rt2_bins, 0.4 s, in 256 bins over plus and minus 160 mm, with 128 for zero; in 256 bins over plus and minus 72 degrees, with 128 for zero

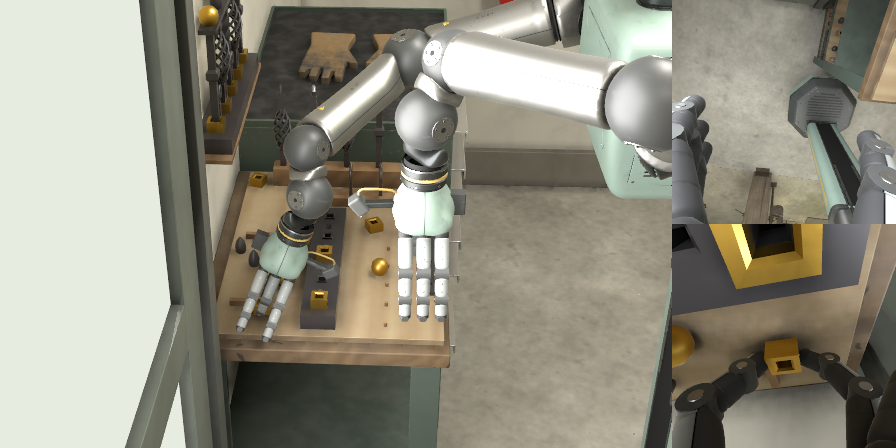R 658 -3 894, 36 -3 -93, 12 99 1, 23, tips 0 -21 144, 23 100 131, 0 19 146, -23 100 131. L 408 339 1182, 0 0 -100, 0 -100 0, 126, tips 0 76 145, 23 -74 147, 0 -74 147, -23 -74 147. Base. Camera 479 1578 2025, 3 -85 -52, -100 -3 -1

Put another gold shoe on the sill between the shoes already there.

0 107 118 160 128 135 166 241 128 132 126 128 122 132 128 124 126 128 122 133 128 128 128 128 128 128 0 128 128 128 128 128 128 128 128 128 128 128 128 128 128 128
